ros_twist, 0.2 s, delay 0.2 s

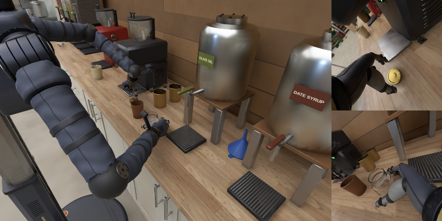R 475 -104 966, 12 87 -47, 99 -12 2, 96, tips 15 -11 123, 21 102 125, 4 105 126, -13 105 122, -28 103 103. L 538 232 965, 0 0 -100, -10 -100 0, 84, tips 15 3 124, 24 -97 126, 6 -96 125, -10 -40 66, -22 -39 60. Camera 67 -764 1557, 49 67 -55, 81 -59 0

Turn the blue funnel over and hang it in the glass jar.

right_twist: {linear: {x: -0.007, y: -0.059, z: 0.026}, angular: {x: 0.00, y: 0.00, z: 0.00}}
right_gripper: {position: 0.096}
right_thumb: {thumb_x: 0.000, thumb_y: 0.000, thumb_z: 0.000}
right_index: {index_x: 0.000, index_y: 0.000, index_z: 0.000}
right_middle: {middle_x: 0.000, middle_y: 0.000, middle_z: 0.000}
right_ring: {ring_x: 0.000, ring_y: 0.000, ring_z: 0.000}
right_little: {little_x: 0.000, little_y: 0.000, little_z: 0.000}
left_twist: {linear: {x: 0.001, y: -0.001, z: 0.003}, angular: {x: 0.00, y: 0.00, z: 0.00}}
left_gripper: {position: 0.084}
left_thumb: {thumb_x: 0.000, thumb_y: 0.000, thumb_z: 0.000}
left_index: {index_x: 0.000, index_y: 0.000, index_z: 0.000}
left_middle: {middle_x: 0.000, middle_y: 0.000, middle_z: 0.000}
left_ring: {ring_x: 0.000, ring_y: 0.000, ring_z: 0.000}
left_little: {little_x: 0.000, little_y: 0.000, little_z: 0.000}
